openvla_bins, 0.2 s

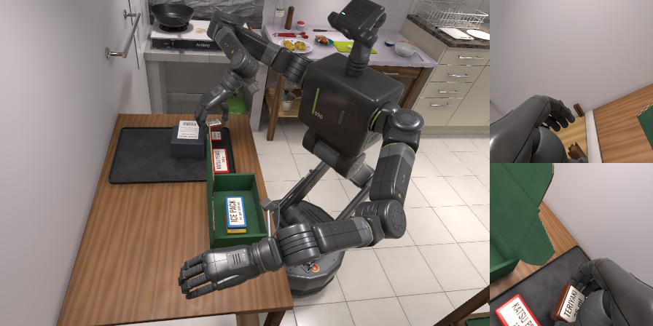R -107 -131 1041, -11 73 67, -88 24 -41, 52, tips 15 12 124, 21 78 125, 4 78 125, -13 78 122, -28 90 109. L -94 241 651, -55 59 58, 80 19 57, 55, tips 15 -12 124, 21 -82 125, 4 -82 125, -12 -83 122, -27 -84 109. Base. Camera 801, 10 -73 -68

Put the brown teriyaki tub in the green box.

155 150 121 127 138 136 97 128 128 128 128 128 128 128 128 128 128 128 128 128 128 128 128 128 128 128 128 128 146 128 128 128 128 128 128 128 128 128 128 128 128 128 128 128 128 128 128
